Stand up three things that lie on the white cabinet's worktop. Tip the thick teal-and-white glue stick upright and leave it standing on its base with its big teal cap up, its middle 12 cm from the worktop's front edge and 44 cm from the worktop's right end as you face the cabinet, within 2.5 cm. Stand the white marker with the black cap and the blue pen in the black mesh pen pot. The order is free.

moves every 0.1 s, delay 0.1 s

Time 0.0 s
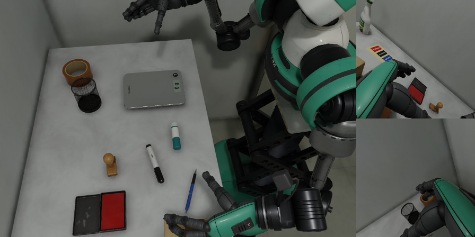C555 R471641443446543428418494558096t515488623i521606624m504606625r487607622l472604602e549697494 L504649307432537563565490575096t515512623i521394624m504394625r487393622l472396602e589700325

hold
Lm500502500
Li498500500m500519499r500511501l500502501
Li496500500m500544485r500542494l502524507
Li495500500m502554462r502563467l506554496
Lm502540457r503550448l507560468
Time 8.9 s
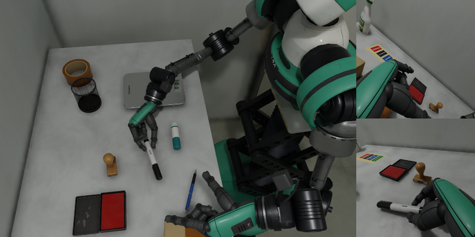C555 R473701372524571434407498464005t516532624i516560625m506544566r490541559l479540554e537694476 L504649307432537563565490575072t515512623i515394624m506457574r490460566l479461560e589700325

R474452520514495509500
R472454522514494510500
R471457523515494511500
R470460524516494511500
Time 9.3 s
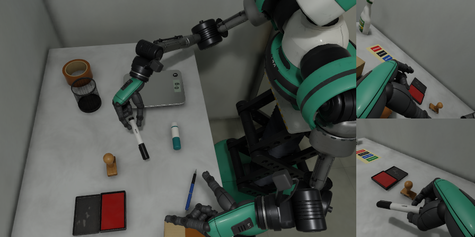C555 R463682381518585451410493456005t516532624i516560625m506544566r490542558l478541553e525681477 L504649307432537563565490575072t515512623i515394624m506457574r490460566l479461560e589700325

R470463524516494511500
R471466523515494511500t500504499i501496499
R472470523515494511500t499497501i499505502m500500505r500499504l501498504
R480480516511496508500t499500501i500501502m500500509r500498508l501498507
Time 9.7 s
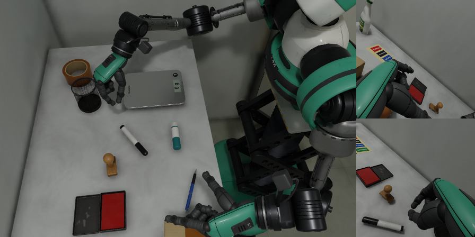C555 R451668391507596472416491447000t516537623i517554623m506544566r490542558l478541553e516666476 L504649307432537563565490575072t515512623i515394624m506457574r490460566l479461560e589700325

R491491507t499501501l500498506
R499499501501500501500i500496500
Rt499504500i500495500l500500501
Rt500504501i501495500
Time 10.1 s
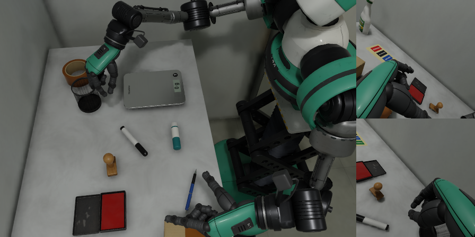C555 R447665394503598479418490444000t515538624i516555626m506544574r490540566l478539559e513660476 L504649307432537563565490575072t515512623i515394624m506457574r490460566l479461560e589700325

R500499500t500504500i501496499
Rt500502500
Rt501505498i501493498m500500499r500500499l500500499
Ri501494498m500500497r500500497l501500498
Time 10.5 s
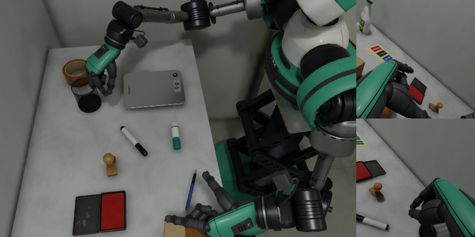C555 R447664394503598479418490444000t515540625i517552626m506544574r490540566l479539560e513660476 L504649307432537563565490575072t515512623i515394624m506457574r490460566l479461560e589700325

Rl501500497
Rm500500497
R501504499499499499500t500502499i499500500
R502510499497499497500t500490500i498515503m500500501r500500501l500500501
